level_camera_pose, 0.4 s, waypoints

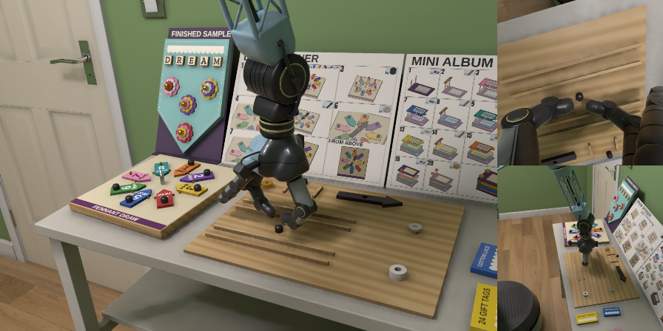R 18 458 786, -4 100 5, -69 -7 72, 19, tips 0 -22 158, 30 122 160, 0 20 160, -30 125 157. Camera 495, -3 40 92, 100 8 0
R505615446496600505431493572019t500500500i500500500m500500500r500500500

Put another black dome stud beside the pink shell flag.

R504619447496600505431493572015t500502500i500501498m500498500r500498502
